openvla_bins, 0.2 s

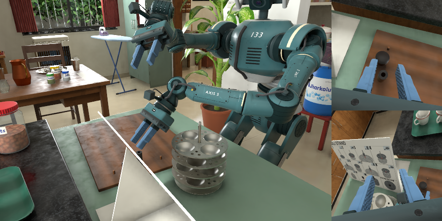R -61 -130 656, -24 84 -48, -82 9 57, 45. L -85 97 755, -60 80 -8, -52 -31 80, 33. Base. Camera 1270, -3 -92 -38

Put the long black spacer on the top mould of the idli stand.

128 128 128 128 128 128 103 128 128 129 128 128 128 77 128 128 128
